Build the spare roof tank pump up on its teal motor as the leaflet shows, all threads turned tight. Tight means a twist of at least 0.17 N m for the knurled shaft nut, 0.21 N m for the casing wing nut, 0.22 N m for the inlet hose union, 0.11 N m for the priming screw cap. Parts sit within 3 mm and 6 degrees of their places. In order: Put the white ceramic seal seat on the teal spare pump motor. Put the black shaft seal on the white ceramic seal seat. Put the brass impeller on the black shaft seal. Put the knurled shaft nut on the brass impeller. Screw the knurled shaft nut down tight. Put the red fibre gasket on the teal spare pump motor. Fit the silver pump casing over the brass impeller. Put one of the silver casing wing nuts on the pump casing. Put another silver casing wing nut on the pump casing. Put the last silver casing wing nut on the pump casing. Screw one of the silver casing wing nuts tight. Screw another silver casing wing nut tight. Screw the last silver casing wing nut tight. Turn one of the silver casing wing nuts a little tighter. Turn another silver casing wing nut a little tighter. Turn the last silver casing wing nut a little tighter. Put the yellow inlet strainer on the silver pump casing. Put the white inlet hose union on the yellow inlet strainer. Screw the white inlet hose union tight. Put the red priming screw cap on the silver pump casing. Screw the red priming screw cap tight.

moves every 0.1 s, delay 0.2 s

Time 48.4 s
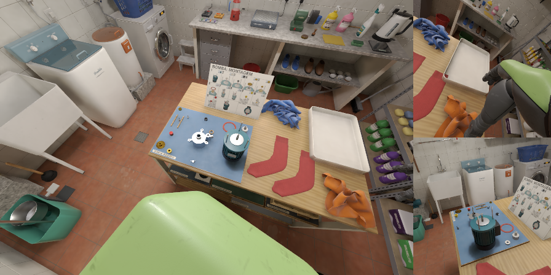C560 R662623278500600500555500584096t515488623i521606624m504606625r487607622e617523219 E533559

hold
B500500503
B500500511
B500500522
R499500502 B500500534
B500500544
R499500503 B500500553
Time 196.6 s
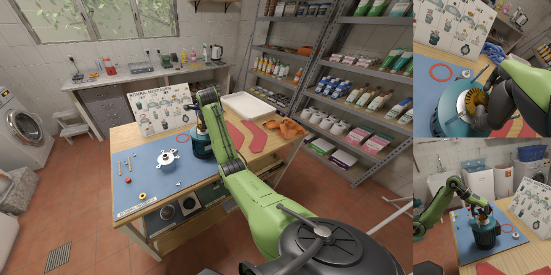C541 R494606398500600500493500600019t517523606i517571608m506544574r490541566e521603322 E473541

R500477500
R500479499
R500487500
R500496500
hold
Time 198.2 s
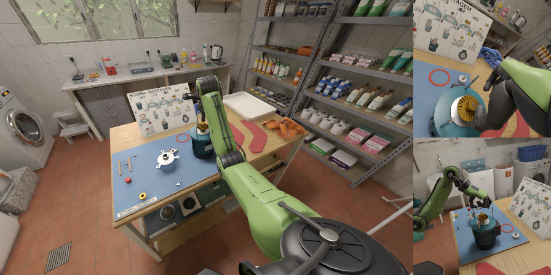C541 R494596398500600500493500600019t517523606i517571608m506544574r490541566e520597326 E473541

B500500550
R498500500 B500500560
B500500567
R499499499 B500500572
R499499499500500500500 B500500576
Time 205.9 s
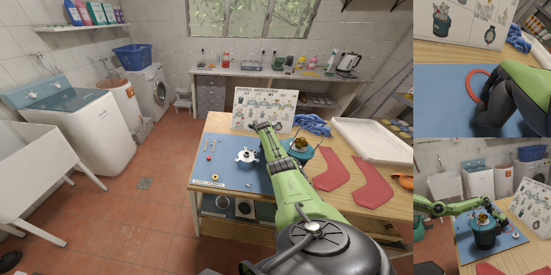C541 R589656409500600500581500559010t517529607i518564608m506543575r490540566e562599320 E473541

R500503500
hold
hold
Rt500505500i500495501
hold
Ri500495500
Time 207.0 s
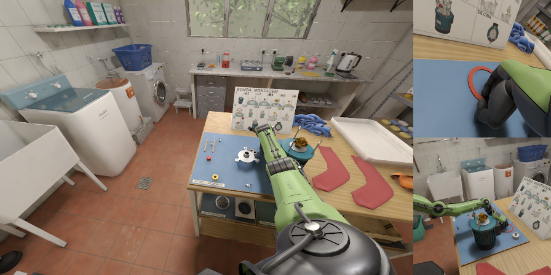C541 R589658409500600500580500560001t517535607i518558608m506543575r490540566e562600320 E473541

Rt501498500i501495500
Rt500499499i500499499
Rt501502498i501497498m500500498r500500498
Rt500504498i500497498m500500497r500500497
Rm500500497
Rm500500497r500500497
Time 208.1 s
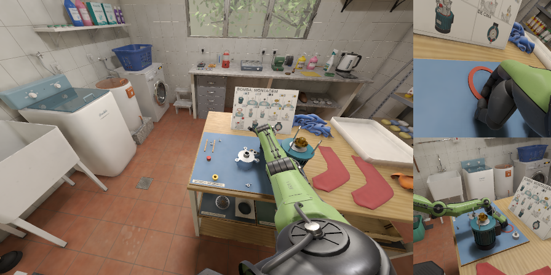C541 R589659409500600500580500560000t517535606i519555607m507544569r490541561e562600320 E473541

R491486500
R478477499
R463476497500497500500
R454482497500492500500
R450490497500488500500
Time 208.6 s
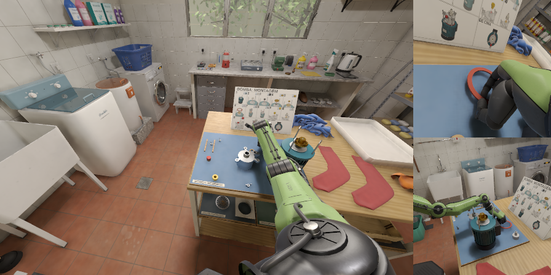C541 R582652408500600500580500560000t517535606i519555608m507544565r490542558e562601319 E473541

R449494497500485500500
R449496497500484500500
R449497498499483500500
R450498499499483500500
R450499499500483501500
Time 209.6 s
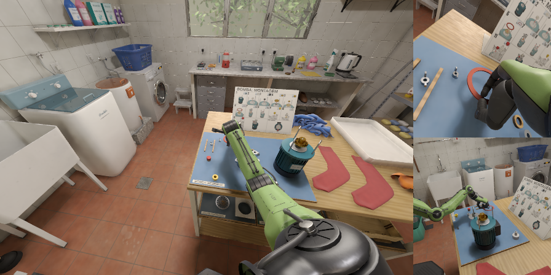C541 R530647405500600500534500594000t517535606i519555608m507544565r490542558e546614313 E473541

R449502497500483501500
R457501497500485500500
R470501498500490500500
R484501499500495501500
hold
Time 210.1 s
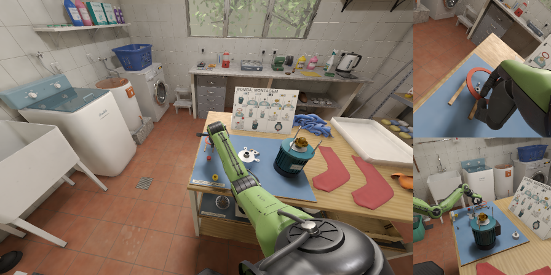C541 R506647404501600500505500600000t517535606i519555608m507545564r490542558e533616313 E473541

hold
hold
R501505500
R503511500500501500500
R504515500
R502514500500500500500
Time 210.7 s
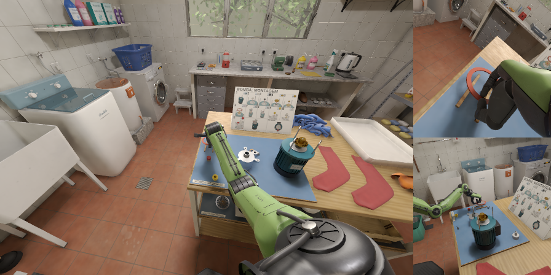C541 R503648404500600500502500600000t517535606i519555608m507545564r490542558e531616313 E473541

R501512500
R500510500
R500507500
R500504500
hold
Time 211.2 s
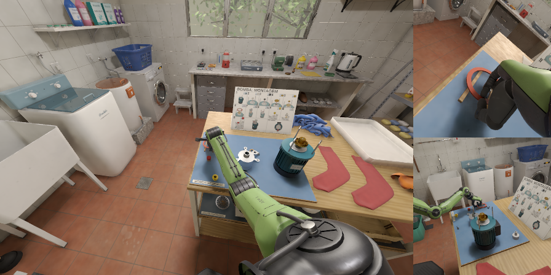C541 R505655404500600500503500600000t517535606i519555608m507545564r490542558e531617311 E473541

hold
hold
Rt500502499i500498499
Rt499500500i500499500
Rt500498500i500502500
Rt500497500i500503500
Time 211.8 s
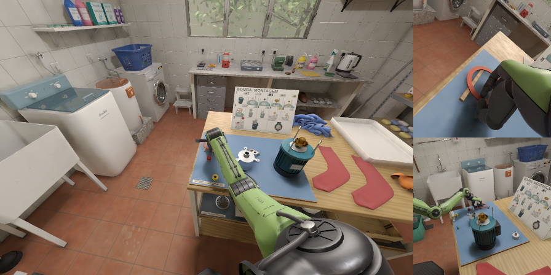C541 R505656404500600500503500600000t517535606i519555608m507545564r490542558e531618311 E473541

Rt500495500i499507500m500500501r500500501
Ri499507500m500499505r500499504
Rt500498500m500499507r500498506
Rm500499507r500498506
R500498500r500499504
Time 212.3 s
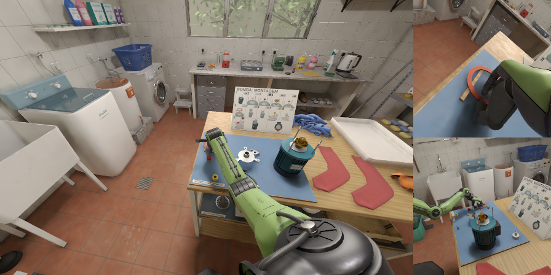C541 R505656404500600500503500600007t517531606i518561608m507544566r490542559e531618311 E473541

R500496500m500500503
R500490500r500500501
R499483500r500500501
R499479500500501500500
R500479500
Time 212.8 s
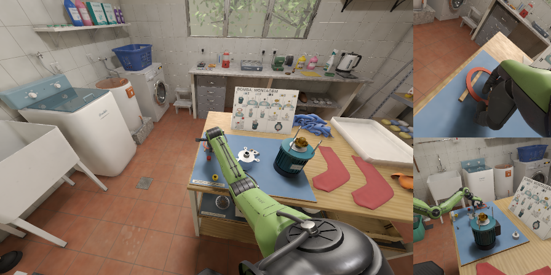C541 R505654404500600500503500600008t517530606i518563608m507543574r490540565e531617311 E473541

R500485500
R500493500
hold
hold
hold
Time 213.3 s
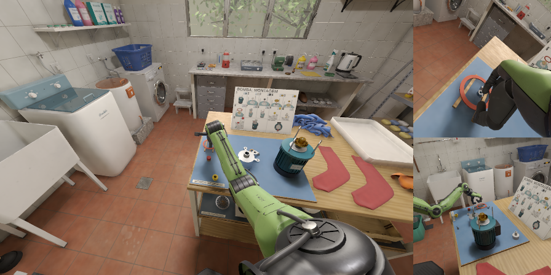C541 R504646404500600500504500600008t517530606i518563608m507543574r490540566e531616313 E473541

Rt501497504i499504506m499500504
Rt501486514i500517515m499505522
Rt502470517i500531516m498527543
Rt500467512i503535508m499551544
Rt498473503i505521502m500551527
Rt497485499i506508500m503537507
Ri504503499m502518500
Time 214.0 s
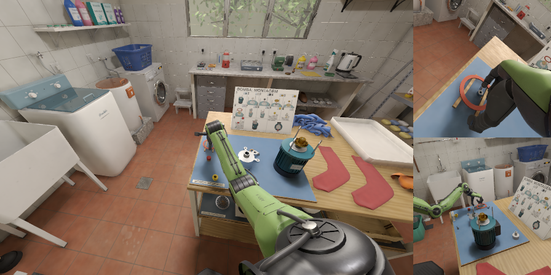C541 R504646404500600500504500600064t519503624i518595625m504568618r490540566e531616313 E473541

hold
hold
hold
hold
hold
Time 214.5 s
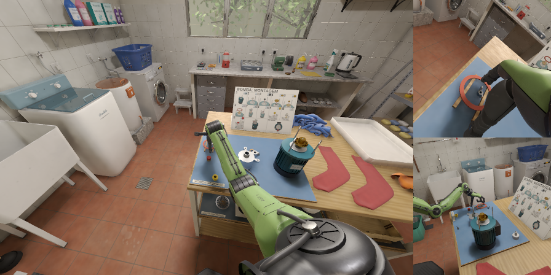C541 R504646404500600500504500600096t516488623i523601626m506606625r490540566e531616313 E473541

R500497504
R500493510501500500500
R499489517
R499487519
R499488517
R500493511499500500500
R500497505
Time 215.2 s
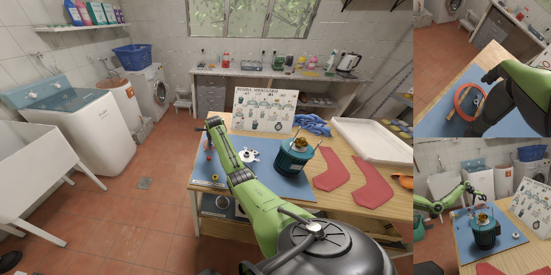C541 R504642410500600501504499600096t516488623i523601626m506606625r490540566e529610318 E473541

hold
R500499500
hold
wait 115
R500509501
R501518501500499500500
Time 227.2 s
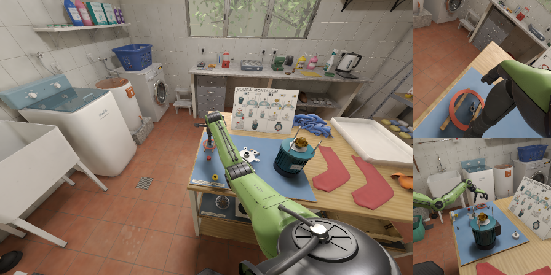C541 R504640413500600500504500600096t516488623i523601626m506606625r490540566e527607321 E473541

R501524501
R501523500
R500520499500499500500
R500515499
R500509500
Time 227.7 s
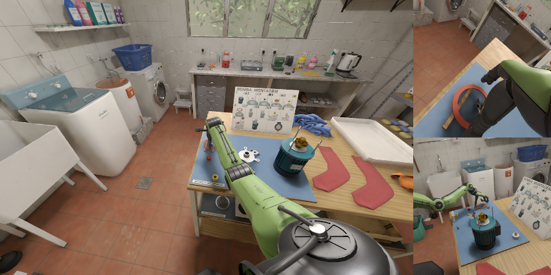C541 R504649414500600500503500600096t516488623i523601626m506606625r490540566e527608320 E473541

R500505500
hold
R500501500
Rt499509502i500499500m500496500
Ri500493500m500488500
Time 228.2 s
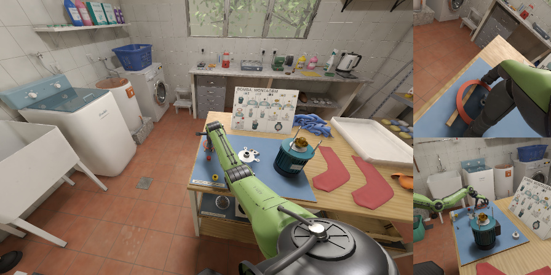C541 R504653413500600500502500600096t516488623i523602626m506606625r490540566e527609319 E473541

Rt500508501i500503499
Rt500503501i500503499m500501500
Rt501504501i500502500m500505500r500500498
Rt500506501i500497501m500500501r500500497
Rm500498500
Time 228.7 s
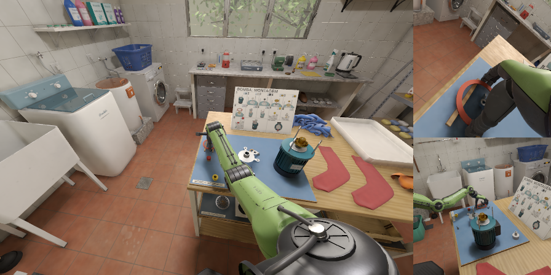C541 R504654413500600500502500600092t515494624i523602625m506599625r490540566e527609319 E473541

Rr500501498
Rr500501498
hold
R500498500
R500493500
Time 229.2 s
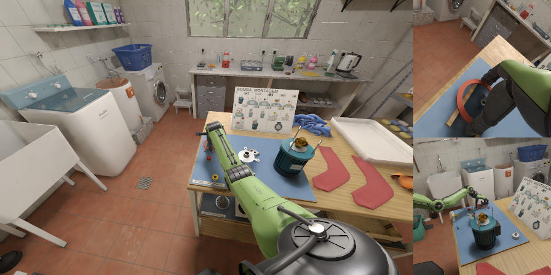C541 R504654413500600500502500600090t515496625i524601626m506601625r490541562e527609319 E473541

R500484500
R500468500501501500500
R500454500500502500500
R500448500
R499447500500501500500
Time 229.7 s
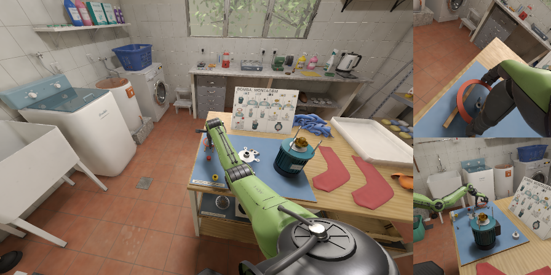C541 R504646413500600500503500600090t515496625i524601626m506601625r490541562e528608320 E473541

R499447500
R500447500
R500447500
R500447500499499500500
R500447500499498500500
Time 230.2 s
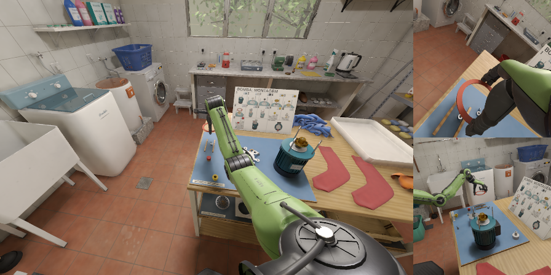C541 R504618414500600501505499600090t515496625i524601626m506601625r490541561e527599325 E473541

R500447500500498500500
R500447499500497500500
R500449499500496500500
R500456500500496500500
R500466500500497500500
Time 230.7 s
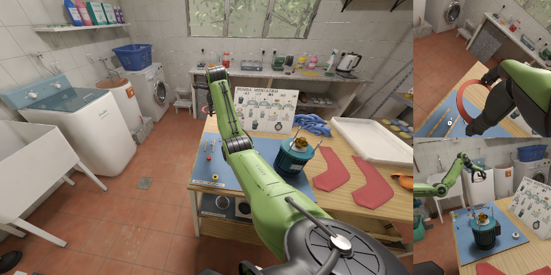C541 R504589414500600500501500600090t515496625i524601626m506601625r490541561e524583333 E473541

R500482500
R500494500
hold
R500500500t501504500
B500500499
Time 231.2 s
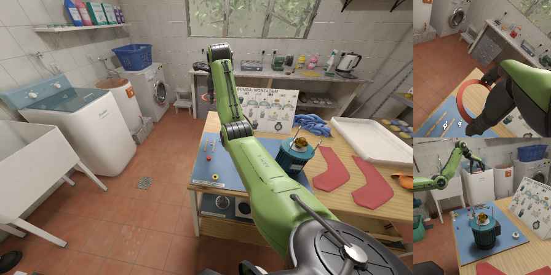C541 R504574414500600500497500600090t515496625i524601626m506601625r490541561e522573335 E473541

B500500493
B500500480
R502500500 B500500465
B500500452
B500500442
R501500500 B500500433
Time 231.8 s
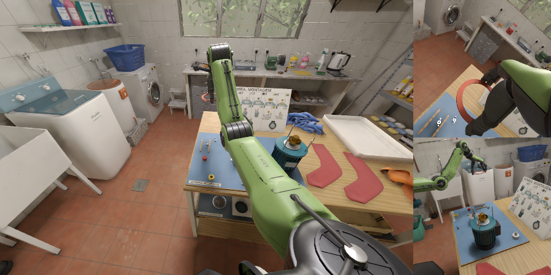C541 R505575413500600500497500600090t516496624i524601626m506601625r490541561e523573335 E473541

B500500428
B500500426
B500500427
R500499499 B500500430
B500500437
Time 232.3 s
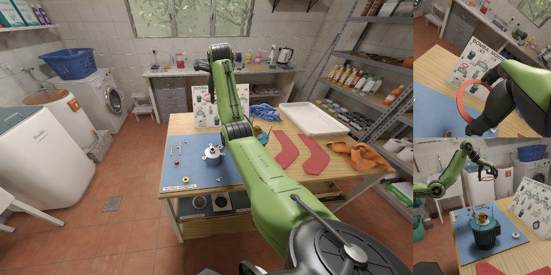C541 R505575414500600500497500600090t516496624i524601626m506601625r490541561e522573335 E473541

B500500446
R499500500 B500500458
R498500500 B500500470
B500500485
R498500499
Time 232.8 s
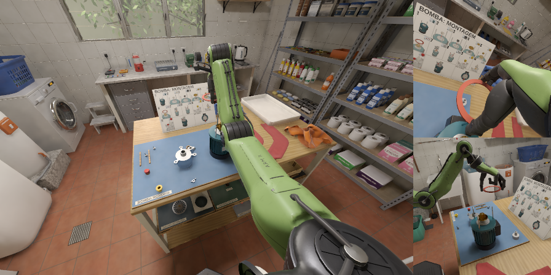C541 R505575414500600500497500600090t516496624i524601626m506601625r490541561e522573335 E473541

Rt499504501i500498500
hold
hold
hold
R500500500
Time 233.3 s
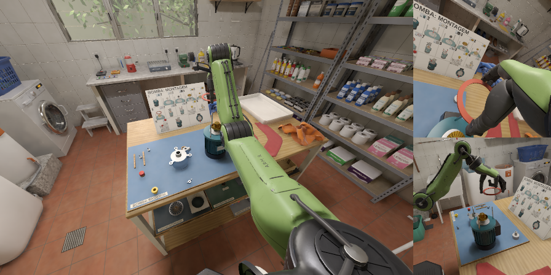C541 R504575413500600500497500600090t515496624i524601625m506601625r490541561e522573335 E473541

hold
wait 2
R504505494500502500500
R508511488500505500500
R511519483500507500500
R513523479500508500500
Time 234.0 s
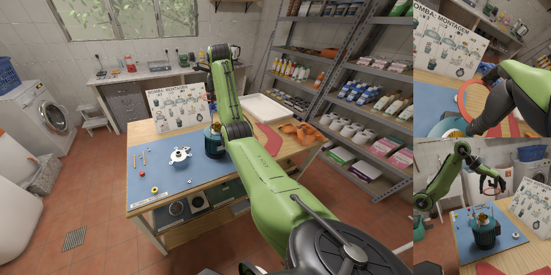C541 R505575413500600500498500600090t515496624i524601625m506601625r490541561e523574335 E473541

R513526478499508500500t501504501
R513525478499508500500
R510519482499506500500
R506513487500504500500
R503506493
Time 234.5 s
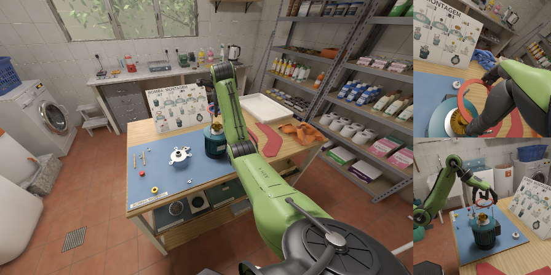C541 R512587402500600500512500599090t515496625i524601625m506601625r490541561e529591330 E473541

hold
R500500500499500500500
hold
R499501500
R497505500500499500500
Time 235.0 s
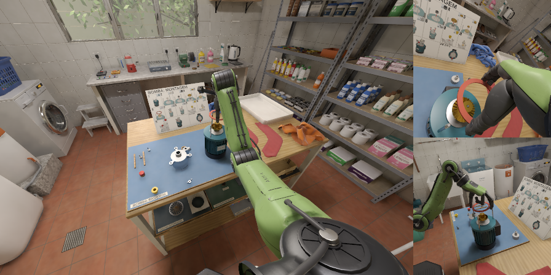C541 R513591398500600500516500599090t516496625i524601625m506601625r490541561e532595328 E473541

R496511500
R497518499
R498523499500501500500
R499527500
R500527500500501500500
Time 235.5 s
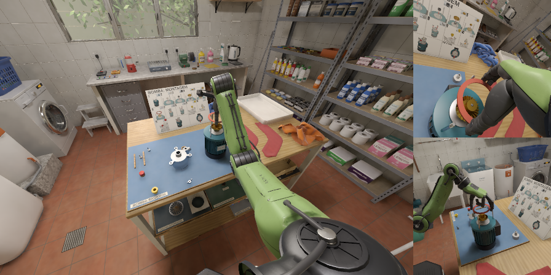C541 R512595398500600500515500599090t516496625i524601625m506601625r490541561e532598327 E473541

R500526500
R500523500
R500518500
R499514500
R499510500
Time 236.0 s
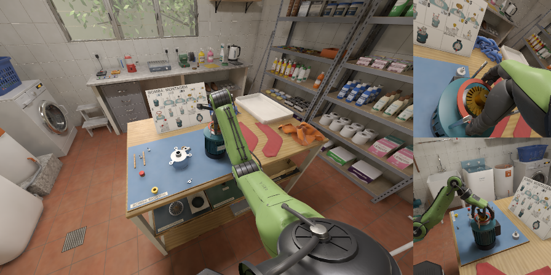C541 R512609398500600500517500599090t516496625i524601625m506601625r490541561e534606322 E473541

R500505500
R500502500
hold
hold
Rt500502500i500499500m500499500
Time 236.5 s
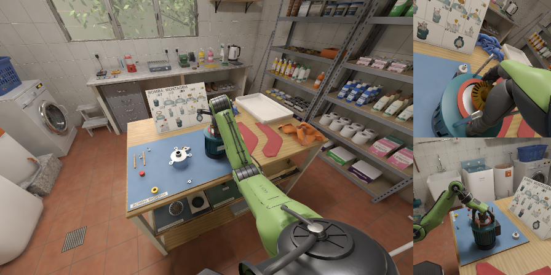C541 R512614399500600500517500599090t516496625i524601625m506601625r490541561e534608320 E473541

Rt500499500i500499500m500499500
Rt500498500i500502500m500502500
Rt500497500i500501500m500503500
Rt500497500i500504499m500505500
Rt500495499m500505500r500500501
Rt500496499r500499503
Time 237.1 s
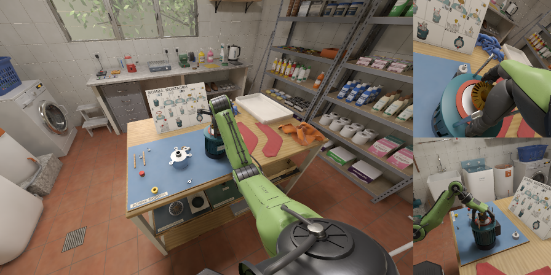C541 R512614398500600500517500599094t515494624i524603625m507602625r490541561e534608320 E473541

Rt500497499m500502500
Rr500499503
Rr500500502
R499500498
R499500496m500499500
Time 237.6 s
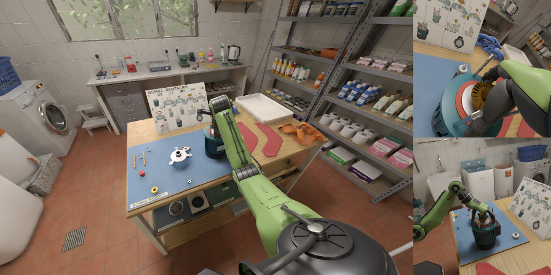C541 R512614398500600500517500599096t515488623i524606624m507607625r490540565e534608320 E473541

R499500494
R499500494
R498500496
hold
hold
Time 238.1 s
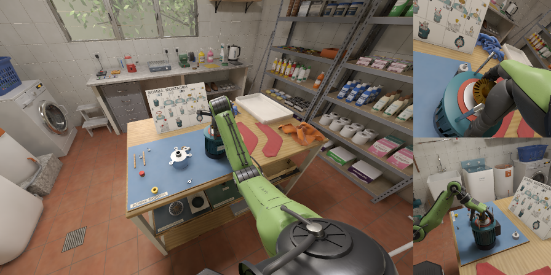C541 R512614396500600500517500599096t515488623i524606624m507607625r490540566e535609319 E473541

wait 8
R500497504
R500493507m500499501
R500484506
R501475503
R501465502500499500500m500500499
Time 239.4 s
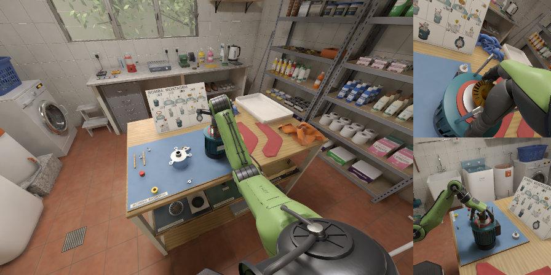C541 R511613398500600500517500599096t515488623i524606624m506606625r490540566e534608320 E473541

R500461500
R500464500500498500500
R500472500
R500485500
R500495500
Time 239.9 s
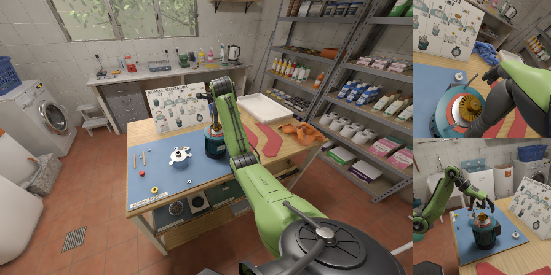C541 R512596398500600500515500599096t515488623i524606624m506606625r490540566e531598327 E473541

hold
hold
hold
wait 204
B500500506
B500500517
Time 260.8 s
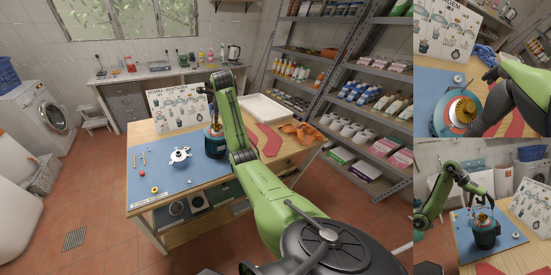C541 R512592399500600500514500599096t515488623i524606624m506606625r490540566e531595328 E473541

B500500531
R498500500 B500500543
B500500554
R498500500 B500500563
B500500570
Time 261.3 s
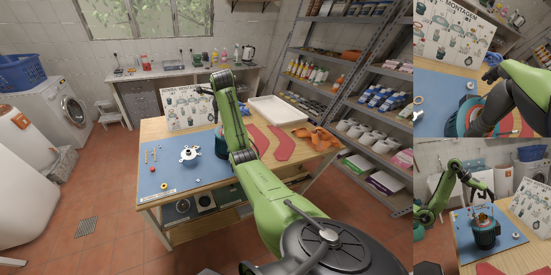C541 R511592399500600500514500599096t515488623i524606624m506606625r490540566e533595327 E473541

B500500574
R499500499 B500500576
B500500576
B500500573
B500500568
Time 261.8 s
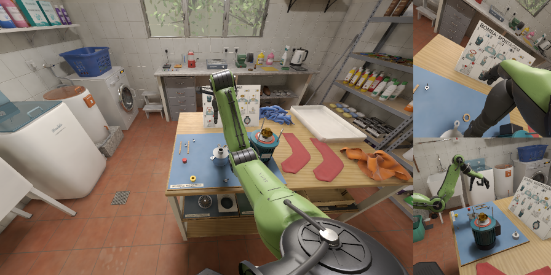C541 R511592398500600500514500599096t515488623i524606624m506606625r490540566e533595327 E473541

B500500561
R500499500 B500500552
B500500541
R501499500 B500500528
B500500515
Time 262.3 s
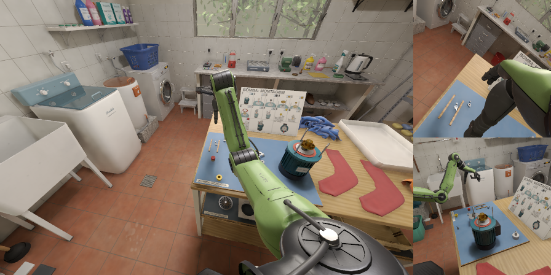C541 R511592398500600500514500599096t515488623i524606624m506606625r490540566e532595327 E473541

R502500500
hold
hold
hold
hold
